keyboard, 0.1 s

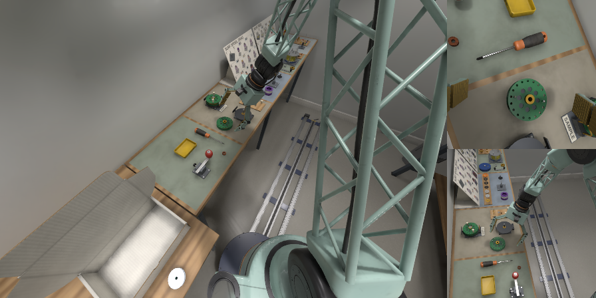R 28 615 659, -46 89 6, -44 -28 85, 176. Base. Camera 725, 0 82 58, 100 0 0

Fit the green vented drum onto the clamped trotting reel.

> a2 r1 w4 k2 e3 j1
